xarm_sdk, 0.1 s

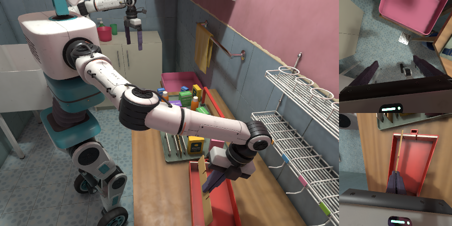R 185 -689 90, -26 24 -93, 70 -62 -35, 2. L 521 257 226, 0 0 -100, 0 -100 0, 128. Base. Camera -160 -888 687, 52 60 -61, 76 -65 2
right.set_servo_cartesian([184.5, -688.6, 90.0, -159.2, -0.1, 48.4])
right.set_gripper_position(12)
left.set_servo_cartesian([520.7, 257.3, 225.8, 180.0, 0.0, 0.1])
left.set_gripper_position(850)
base.move(0.0, 0.0, 0.0)

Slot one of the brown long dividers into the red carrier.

right.set_servo_cartesian([185.5, -688.2, 89.0, -159.2, -0.1, 48.4])
right.set_gripper_position(0)
left.set_servo_cartesian([520.8, 257.0, 225.8, 180.0, 0.0, 0.1])
